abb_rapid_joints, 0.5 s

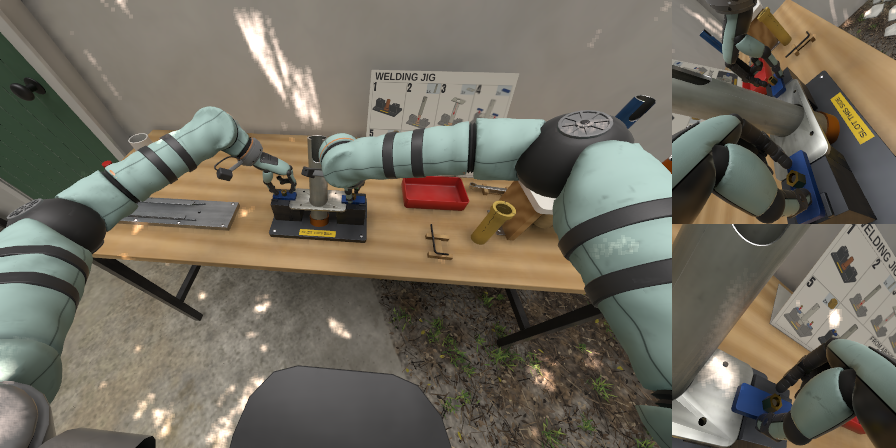R joints 102 26 -95 82 90 -94 135, 570 1 923, 0 0 -100, 93 -37 0, 15, tips 13 20 105, 13 58 105, 5 37 61. L joints 66 54 -49 79 123 -79 -24, 571 184 924, 0 0 -100, -24 97 0, 14, tips 13 -21 104, 13 -59 105, 6 -37 60. Torso joints 235. Base. Head 5 45. Camera 145 8 1352, 61 6 -79, 8 -100 -1
T_ROB_R: MoveAbsJ [102.3,25.7,-94.7,82.5,90.0,-93.6,135.5], vmax, fine, tool0;
T_ROB_R: g_MoveTo 15.0;
T_ROB_R: Set_thumb [12.5,19.9,104.7];
T_ROB_R: Set_index [12.8,58.3,104.8];
T_ROB_R: Set_middle [5.3,36.7,60.7];
T_ROB_L: MoveAbsJ [65.6,53.8,-49.3,78.9,123.2,-78.7,-24.1], vmax, fine, tool0;
T_ROB_L: g_MoveTo 14.4;
T_ROB_L: Set_thumb [13.1,-20.6,103.8];
T_ROB_L: Set_index [12.9,-58.6,105.0];
T_ROB_L: Set_middle [5.7,-36.6,60.0];
Set_torso [235.5];
Set_base [0.0,0.0,0.0];
Set_head [4.6,44.7];

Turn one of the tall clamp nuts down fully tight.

T_ROB_R: MoveAbsJ [99.3,32.5,-92.0,89.2,79.3,-79.9,113.1], vmax, fine, tool0;
T_ROB_R: g_MoveTo 15.1;
T_ROB_R: Set_thumb [12.8,19.4,104.2];
T_ROB_R: Set_index [12.4,58.3,104.8];
T_ROB_R: Set_middle [5.3,36.6,62.4];
T_ROB_L: MoveAbsJ [65.4,59.2,-53.2,90.3,105.9,-65.7,2.2], vmax, fine, tool0;
T_ROB_L: g_MoveTo 12.2;
T_ROB_L: Set_thumb [13.0,-23.9,104.7];
T_ROB_L: Set_index [12.8,-56.9,105.0];
T_ROB_L: Set_middle [5.7,-36.7,62.3];
Set_torso [233.9];
Set_head [4.5,44.8];
